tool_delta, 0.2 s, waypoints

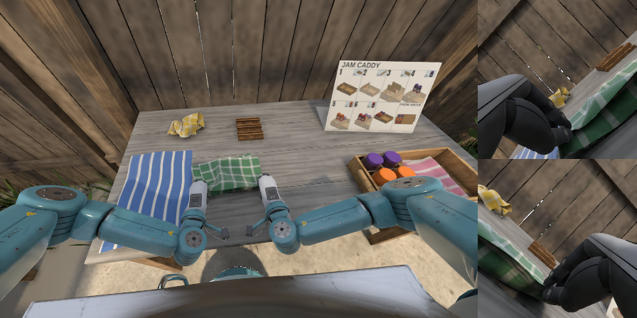R 79 548 303, -6 80 60, -8 -60 80, 0, tips 14 35 124, 21 48 125, 4 48 125. L -122 548 283, -6 80 60, 8 60 -80, 0, tips 16 -36 124, 21 -46 124, 3 -45 125. Base. Camera 1395, 0 80 60, 100 0 0

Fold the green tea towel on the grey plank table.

R499495499500500500500t505534483i497479488m501490494 L500504499500500500500t503469485i497520489m502509495 B500500500
